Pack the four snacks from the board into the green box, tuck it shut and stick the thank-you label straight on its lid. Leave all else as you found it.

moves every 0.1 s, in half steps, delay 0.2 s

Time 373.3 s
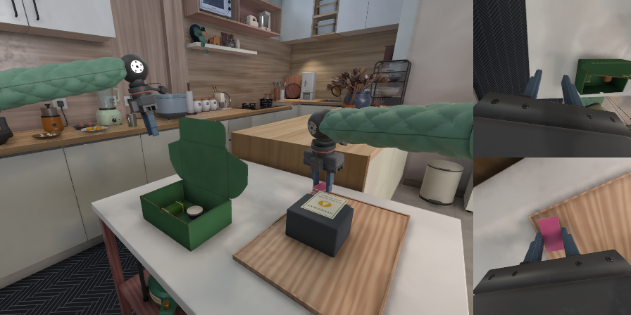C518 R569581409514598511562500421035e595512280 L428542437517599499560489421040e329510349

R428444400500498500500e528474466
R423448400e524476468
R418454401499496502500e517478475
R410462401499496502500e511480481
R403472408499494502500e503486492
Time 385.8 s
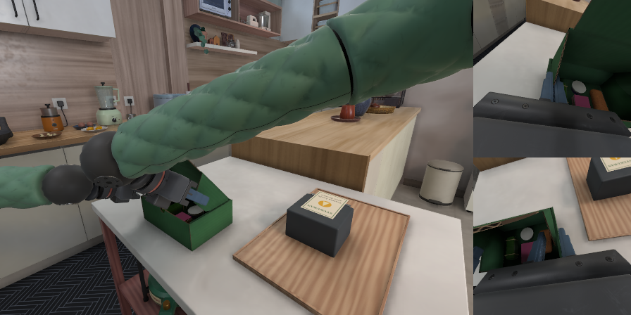C518 R478563360550564558576500435026e563481296 L443569395561533571576500435001e289541318

R481438482477466501540e529472471
R488444492470456501534
R496446499467450502500
R496448502468450500500
R495448504468450500500 L501498498
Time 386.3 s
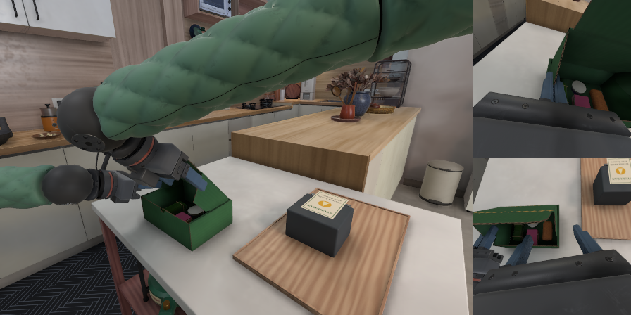C518 R472552355539572558587493451080e568473289 L443569395562533571576500435001e290541318

R496448509467450502500e532504478
R500450517467450502500
R505452525468450500500
R509454537468450500500
R511458551467450502500
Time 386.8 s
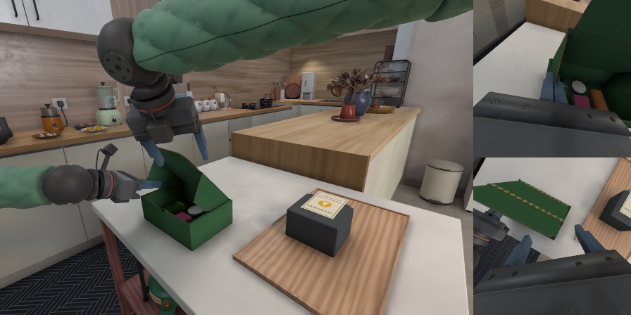C518 R471539357514587546599486497086e578471281 L443569395561533571576500435001e289541318

R509468562467448502500
R503482567468448500500
R492504569468448500500e440544561
R482522563470452499500
R474532552473456501500
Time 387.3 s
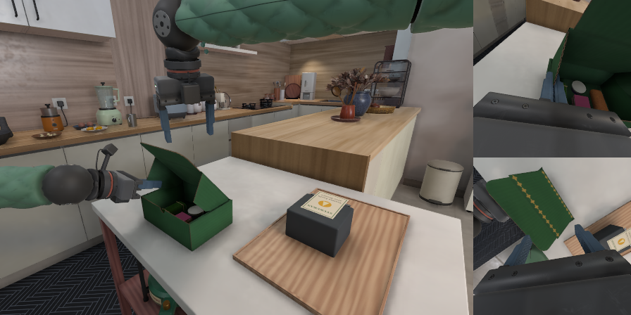C518 R473529372497598518588494548086e576479286 L443569395561533572576500435001e289541318

R470534537477462501500
R467530509484476502500
R465524481492488502500
R472528466495498504500
R475536466493500507500e494532513
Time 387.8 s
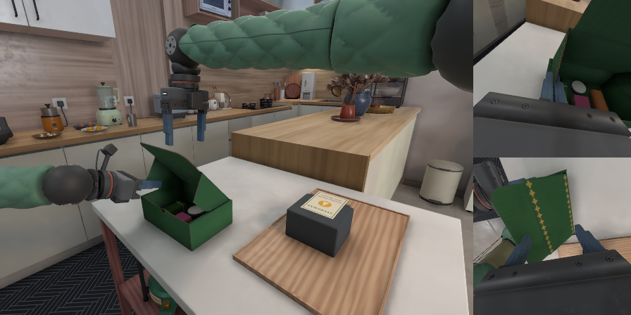C518 R466537383493600493566510575086e561489299 L443569395562533571576500435001e289541318

R481544475490500508500e495536511
R486550481490500508500
R495554489490500508500
R503552499492500509500
R512552508492500509500
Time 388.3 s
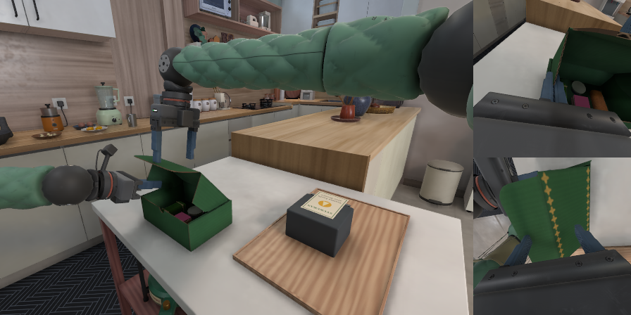C518 R460547377488598486564518575086e561496301 L443569395562533571576500435001e289541318

R517548514492500509500
R519536518493500507500e490538510
R516524516495500504500
R512514508
hold
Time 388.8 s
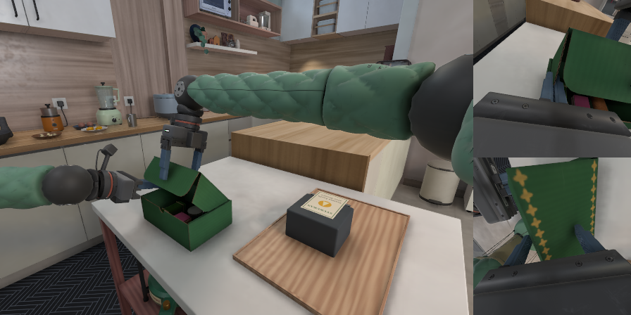C518 R462559380481596478562529573086e563507302 L443569395562533571576500435001e289541318

R503500499
R501498498
L499498497499500502521
hold
hold
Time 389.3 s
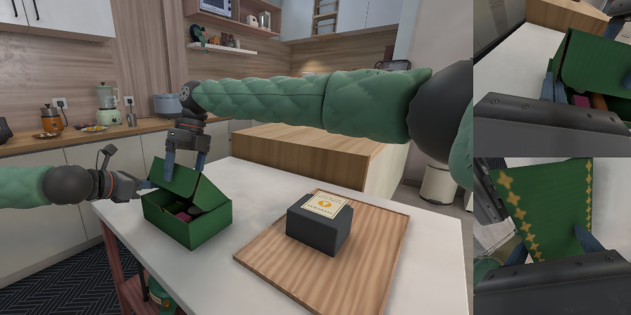C518 R463561381480595477562531572086e563508302 L443569395562533572576500435001e289541318

L502496497
L501496496
L493496488
L482498476
L468498459
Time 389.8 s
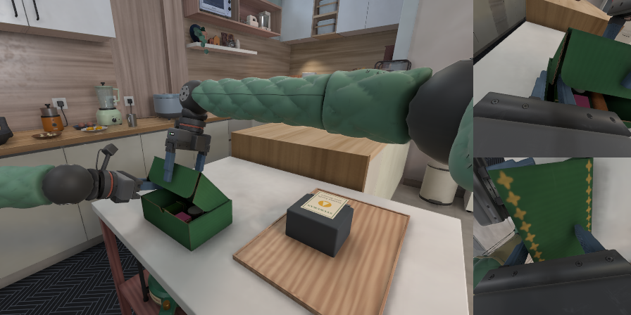C518 R463561381480595477562530572086e563508302 L443570395561534571576500435022e289541318

L455496445e462480457
R499502494508500496500 L449494439e457476449
R496510492515500488500 L454496442e460478451
R495516489521500483500 L464498454
R495518489523500480500 L475498469
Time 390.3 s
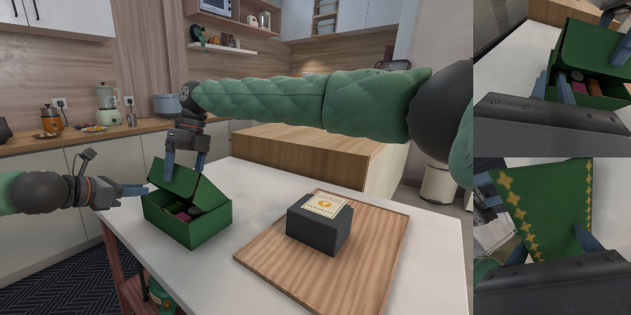C518 R463562381481596478562529573086e563508302 L434569384561534571576500435022e281537309

R495520489525500478500 L488498485
R496522492525500478500
R496522492523500480500
R496522492523500480500e479476505
R497520493522498481500e476476508
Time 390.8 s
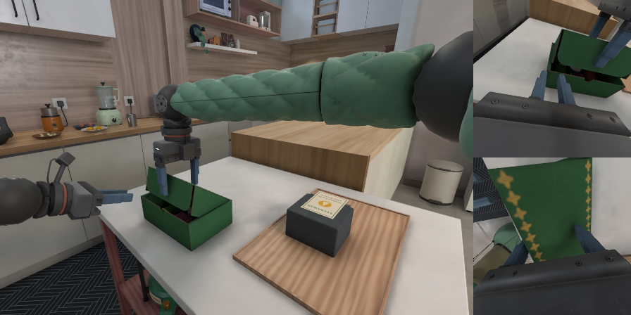C518 R462566379497600496565505576086e562501302 L428570378561534571576500435022e276534302

R497518493517498485514
R496510492505500496500
R494506491493500507500
R495502489484500513500
R495500489483500515500
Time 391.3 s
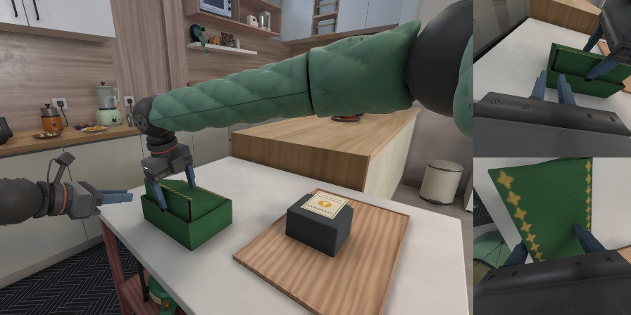C518 R461571378512598515564481575086e559495302 L428570378561534571576500435022e276534302

R495504489483500515500
R497506491483500515500
R497508493484500513500
R497510493487500513500
R499508494490500508500
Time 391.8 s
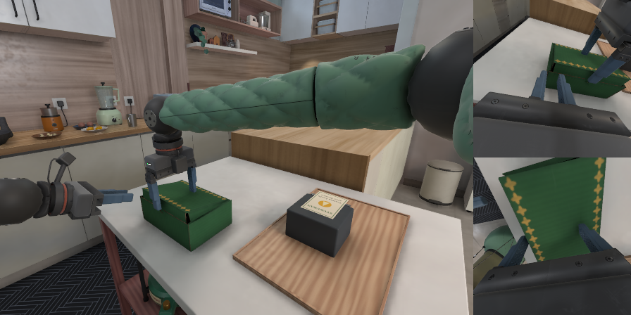C518 R459573376501600502565498576100e561502302 L428570378561534571576500435022e276534302

hold
hold
R498502496498500503500
R499498494e491504506 L501492498
R499490494e491496506 L501482498e504490505
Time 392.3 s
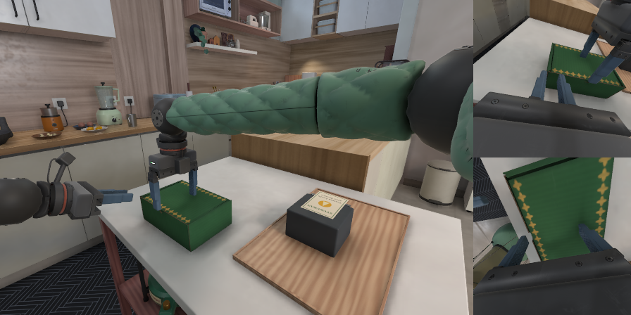C518 R459574376497600496565505576100e562505302 L428570378561534571576500435022e276534302

R499478494e491488506 L501472498e504478505
R499464497e491480506 L501464496e504470505
R501452498e491472506 L501456496e504468505
R501450498e491472506 L502452497e502468504
R501450498e491468506 L501450498e504464505
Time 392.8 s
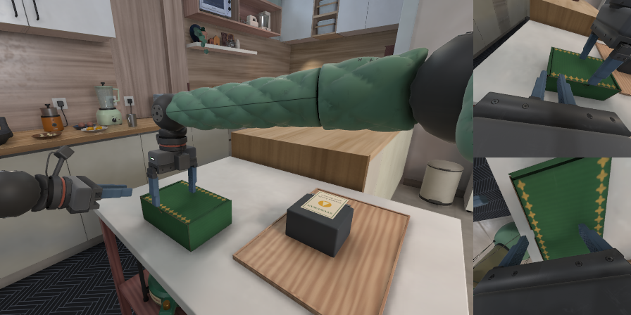C518 R459570376496600495565507576100e562501302 L428565378561534571576500435022e276529302

R501454498e491468506 L501454498e504462505
R501458498e491470506 L501458498e504464505
R502458497e491468506 L501456498e504464505
R501456498e491468506 L501456498e504464505
R499454497e491468506 L501456496e504462505
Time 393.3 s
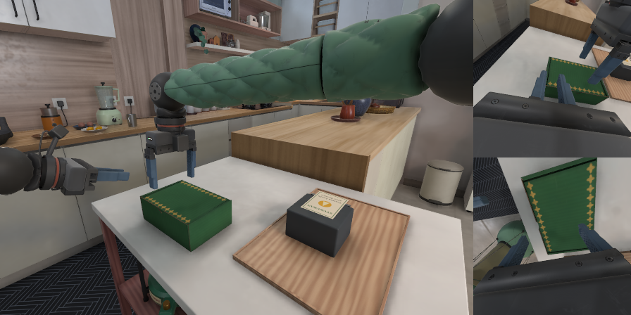C518 R459559376495600495565507576100e562491302 L428554378561534571576500435022e275519302

R499456497e490468508 L501456496e504462505
R502454497e491466506 L501454498e504460505
R502456497e491466506 L501454498e505460506
R501456498e490468508 L502456497e505462506
R499454497e488466507 L502454497e504460505
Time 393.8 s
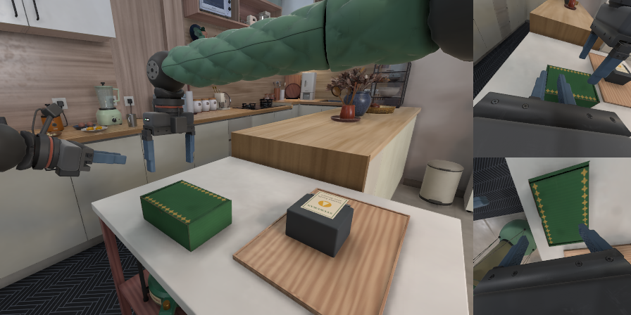C518 R459548376495600495565507576100e562480302 L428543378561534571576500435022e275508302

R499450497e488462507 L501450498e504458505
R501454496e491466506 L499452497e504462505
R502456497e491470506 L501456496e504464505
R502458497e490472508 L502460497e504466505
R501456498e490468508 L501456498e505462506
